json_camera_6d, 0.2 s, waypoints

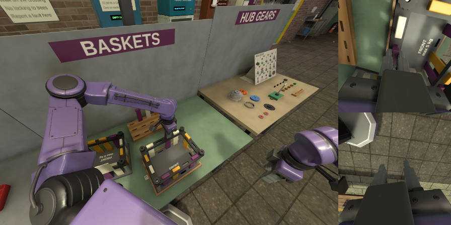R 369 227 421, 0 71 71, 66 -53 53, 38. L -7 123 633, 0 71 71, 51 61 -61, 13. Base. Camera 1510, 0 -71 -71
{"right": {"position": [0.369, 0.227, 0.421], "rotation": [-0.753, -0.463, 0.467, 0.658, -0.532, 0.533], "gripper": 0.038}, "left": {"position": [-0.007, 0.123, 0.633], "rotation": [0.858, -0.364, 0.363, 0.514, 0.608, -0.605], "gripper": 0.013}, "base": [0.000, 0.000, 0.000]}

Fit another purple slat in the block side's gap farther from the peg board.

{"right": {"position": [0.369, 0.227, 0.421], "rotation": [-0.753, -0.463, 0.467, 0.658, -0.532, 0.533], "gripper": 0.038}, "left": {"position": [-0.007, 0.135, 0.644], "rotation": [0.858, -0.366, 0.361, 0.514, 0.609, -0.605], "gripper": 0.000}, "base": [0.000, 0.000, 0.000]}
